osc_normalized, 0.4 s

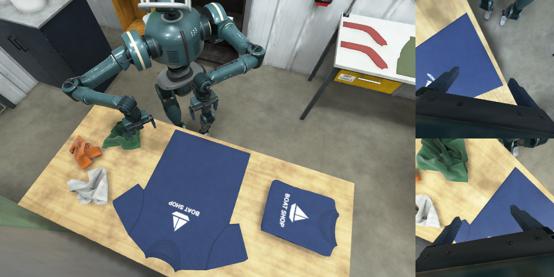R 328 -351 1061, 0 0 -100, 0 100 0, 110. L 414 -48 1111, 0 0 -100, 0 100 0, 110. Base. Camera 943 -289 1936, -42 20 -88, 47 88 -3

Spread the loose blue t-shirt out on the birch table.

[0.000, 0.000, 0.000, 0.000, 0.000, 0.000, -1.00, 0.000, 0.000, 0.000, 0.000, 0.000, 0.000, -1.00, 0.016, -0.052, 0.025]
